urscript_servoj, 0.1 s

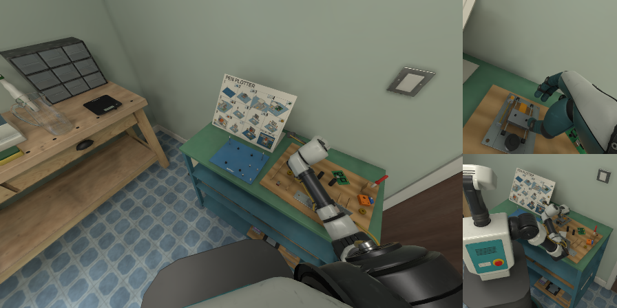R joints 4 33 99 -15 -71 72, 471 -515 92, 27 -20 -94, 45 -84 31, 39, tips 15 20 124, 24 74 125, 6 74 125, -10 40 66, -22 39 59. Torso joints 358. Base. Head -15 48. Camera 81 -25 655, 62 -17 -76, -26 -97 0
servoj([0.0685, 0.5719, 1.7245, -0.2616, -1.2324, 1.2645])
rq_move(151)
set_thumb([0.015, 0.020, 0.124])
set_index([0.024, 0.074, 0.125])
set_middle([0.006, 0.074, 0.125])
set_ring([-0.010, 0.040, 0.066])
set_little([-0.022, 0.039, 0.059])
set_torso([0.358])
set_base([0.000, 0.000, 0.0000])
set_head([-0.2604, 0.8370])

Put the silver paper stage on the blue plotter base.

servoj([0.0879, 0.5687, 1.7113, -0.2368, -1.2500, 1.2377])
set_thumb([0.015, 0.019, 0.124])
set_ring([-0.010, 0.040, 0.067])
set_little([-0.021, 0.039, 0.059])
set_base([0.000, 0.000, 0.0004])
